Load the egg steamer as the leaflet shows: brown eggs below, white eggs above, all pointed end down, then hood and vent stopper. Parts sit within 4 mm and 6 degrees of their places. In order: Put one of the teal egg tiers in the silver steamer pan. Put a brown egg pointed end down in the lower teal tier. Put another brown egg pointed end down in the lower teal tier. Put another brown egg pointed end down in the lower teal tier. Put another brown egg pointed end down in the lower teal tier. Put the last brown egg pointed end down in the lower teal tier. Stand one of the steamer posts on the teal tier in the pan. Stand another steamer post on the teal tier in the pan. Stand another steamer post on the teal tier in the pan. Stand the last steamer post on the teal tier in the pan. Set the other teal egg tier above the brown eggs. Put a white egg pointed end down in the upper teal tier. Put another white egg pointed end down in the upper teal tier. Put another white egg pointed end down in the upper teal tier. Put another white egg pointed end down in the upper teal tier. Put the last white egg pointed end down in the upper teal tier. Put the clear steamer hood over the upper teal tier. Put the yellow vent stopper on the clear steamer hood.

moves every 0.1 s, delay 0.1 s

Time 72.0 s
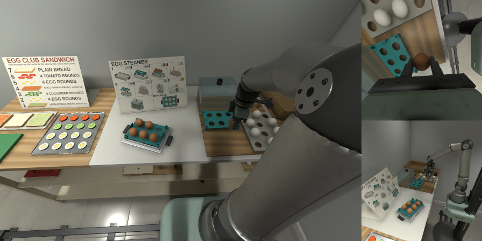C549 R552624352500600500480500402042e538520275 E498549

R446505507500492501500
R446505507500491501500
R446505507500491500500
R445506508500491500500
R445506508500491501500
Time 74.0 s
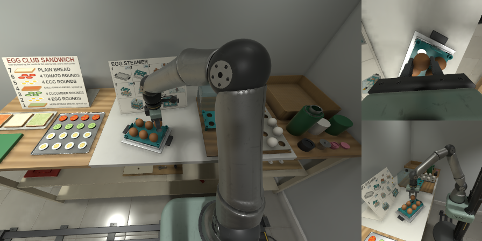C549 R469638363500600500522500402042e523532307 E498549

R500507500
R500514500
R500516500
R500514500
R500511500
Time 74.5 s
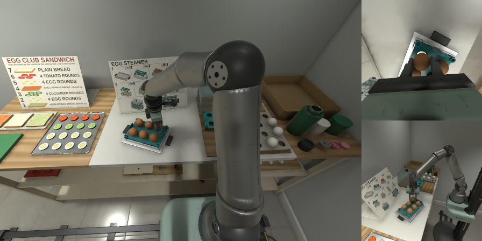C549 R469644363500600500522500402042e521534310 E498549

R500508500
R500505500
hold
hold
R500500500500500500510
R500500500500500500509
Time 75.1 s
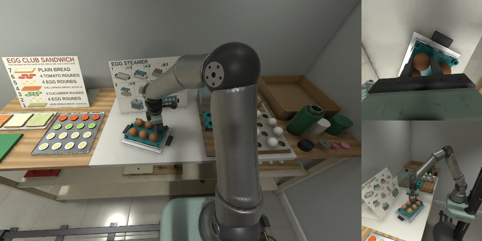C549 R469646363500600500522500402042e521535311 E498549

hold
hold
R500498500
R500489500
R503480500
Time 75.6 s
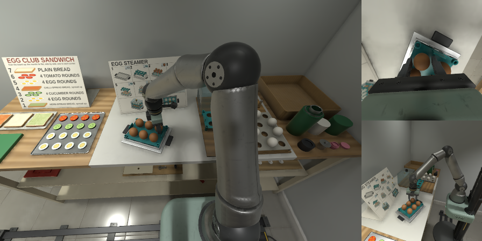C549 R469644363500600500522500402051e522534310 E498549

R515479502
R528484504500500501500
R541489505500501503500
R550491506499501504500
R554493507499501504500
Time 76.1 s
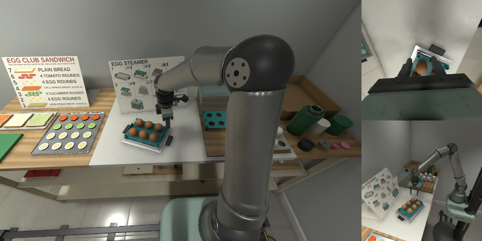C549 R487636366496600500521500402051e531529302 E498549

R554495507499500505477
R554496506499500505500
R554497507499501505500
R553497507499501505500
R554497507498501504500
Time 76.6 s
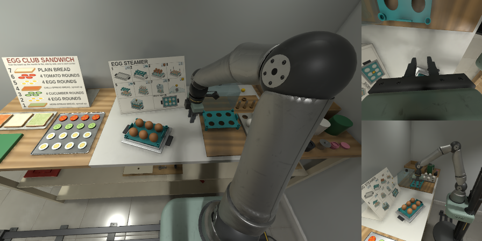C549 R517634369486599498520501402028e543527296 E498549

R554498507499501504500
R554498507499501505500e525505501
R554497508499500505500
R554498509499500505500
R553499510499501505500
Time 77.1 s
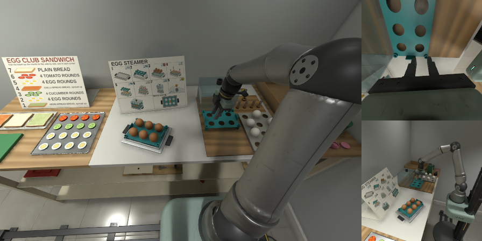C549 R547632374477597496519501402028e556529298 E498549

R553499511499501504500
R553498513499501504500
R552498516499501505500
R550498521499501505500
R546498525499500505500
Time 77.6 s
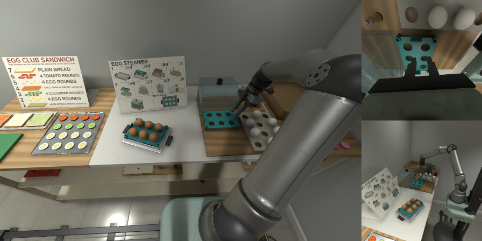C549 R576631382468595495517500401028e572539305 E498549

R536499532499500504500
R524500539499501504500
R510503547500501504500
R501506550500501503500
R496512539
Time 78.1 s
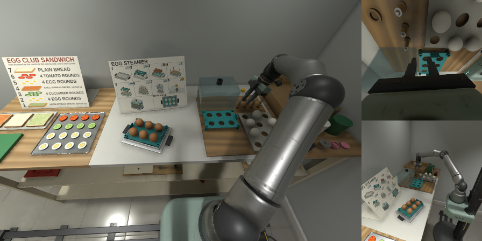C549 R588631404460592493516500401028e581561324 E498549

R497516523500500501500
R499510510
hold
hold
hold
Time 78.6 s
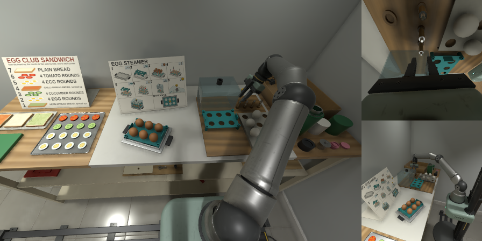C549 R587636410460591493517500401028e581569330 E498549

hold
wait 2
R500511501
R501521500
R501523500
R500520500
